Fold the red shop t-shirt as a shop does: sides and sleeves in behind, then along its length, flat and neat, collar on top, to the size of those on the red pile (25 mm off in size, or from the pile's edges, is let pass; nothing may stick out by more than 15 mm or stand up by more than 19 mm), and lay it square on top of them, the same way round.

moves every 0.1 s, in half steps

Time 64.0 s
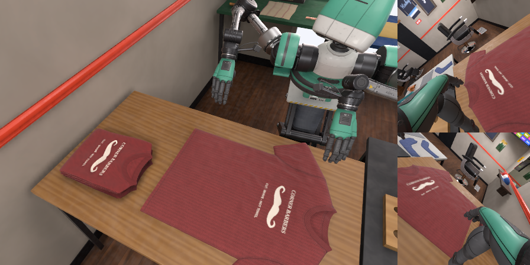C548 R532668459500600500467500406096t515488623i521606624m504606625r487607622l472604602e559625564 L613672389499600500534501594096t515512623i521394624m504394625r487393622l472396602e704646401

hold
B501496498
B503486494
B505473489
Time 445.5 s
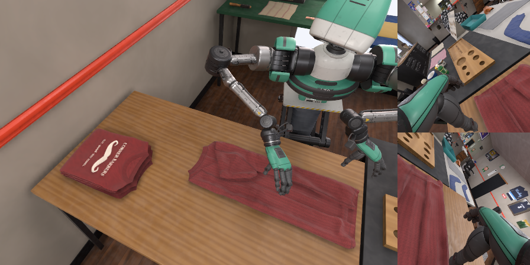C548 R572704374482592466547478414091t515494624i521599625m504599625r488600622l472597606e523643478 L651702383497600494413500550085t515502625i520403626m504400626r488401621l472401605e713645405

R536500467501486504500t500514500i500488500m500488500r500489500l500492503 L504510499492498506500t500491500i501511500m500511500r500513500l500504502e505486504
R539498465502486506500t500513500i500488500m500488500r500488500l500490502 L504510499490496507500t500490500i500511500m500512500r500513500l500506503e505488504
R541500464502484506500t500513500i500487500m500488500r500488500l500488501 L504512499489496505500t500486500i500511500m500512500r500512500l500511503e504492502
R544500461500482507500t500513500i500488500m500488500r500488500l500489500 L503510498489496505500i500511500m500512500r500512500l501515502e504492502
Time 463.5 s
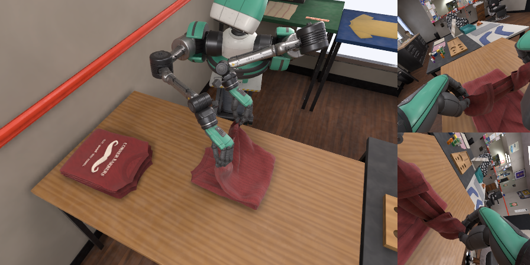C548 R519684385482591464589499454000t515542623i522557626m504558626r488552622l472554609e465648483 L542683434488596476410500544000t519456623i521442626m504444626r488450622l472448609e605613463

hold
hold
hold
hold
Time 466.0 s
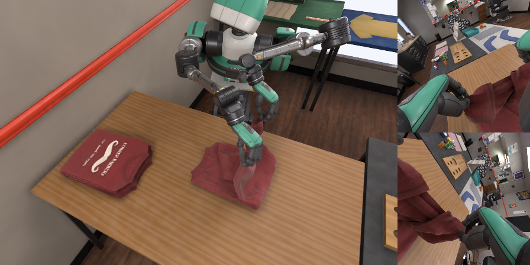C548 R540670375482591463589499454000t515542623i521558626m504558626r488552622l472554609e492643476 L563670424489596476410500543000t519456623i521442626m504444626r488450622l472448609e625612468

hold
hold
hold
R500498500
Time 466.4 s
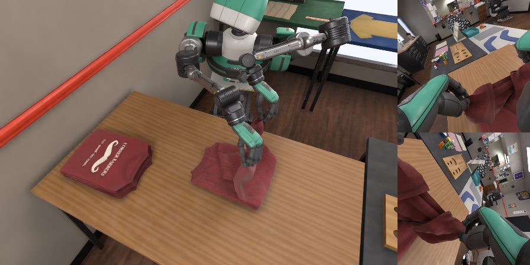C548 R540670375482591463589499454000t515542623i521558626m504558626r488552622l472554609e492643476 L563670424489596476410501543000t519456623i521442626m504444626r488450622l472448609e625612468

hold
B501503500
B502512500
B505525500
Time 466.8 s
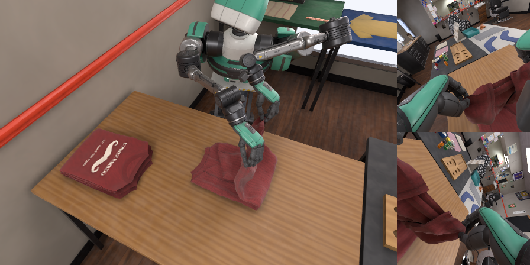C548 R541670374483591463589498454000t515542623i521558626m504558626r488552622l472554609e494643475 L565670423489596476410501543000t519456623i521442626m504444626r488450622l472448609e627612467

B508539501
B510550501
B511558501
L506500498501500502500 B512561501
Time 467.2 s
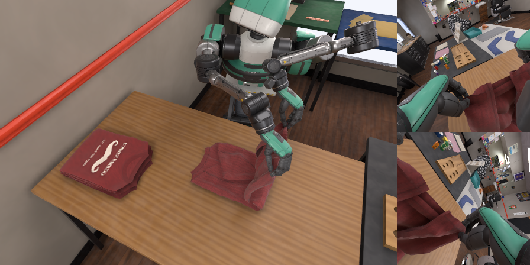C548 R563670365482591463589499454000t515542623i521558626m504558626r488552622l472554609e512643467 L587670413489596476410500543000t519456623i521442626m504444626r488450622l472448609e645612459

B512561501
B512556501
B510549500
B508539500
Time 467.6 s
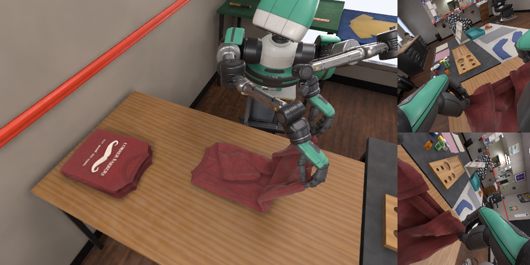C548 R585670355482591463589499454000t515542623i521558626m504558626r488552622l472554609e535643456 L608670403488596476410500543000t519456623i521442626m504444626r488450622l472448609e668612449

B505528500
B503513501
hold
hold
